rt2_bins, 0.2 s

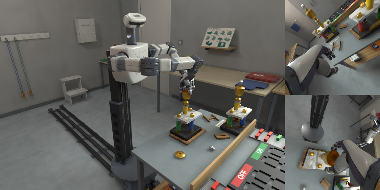R 501 -33 305, 23 -16 -96, -78 56 -28, 69, tips 15 5 124, 24 88 125, 6 88 125, -10 40 66, -22 39 60. L 402 300 202, 0 0 -100, -97 26 0, 35, tips 15 -22 124, 24 -72 125, 6 -72 126, -10 -40 66, -21 -39 60. Base. Camera 870 -1145 775, -50 78 -38, 85 53 -3

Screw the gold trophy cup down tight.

0 128 127 128 129 128 210 72 128 128 128 128 128 128 128 128 128 128 128 128 128 128 128 128 128 128 128 128 128 162 128 128 128 128 128 128 128 128 128 128 128 128 128 128 128 128 128 128
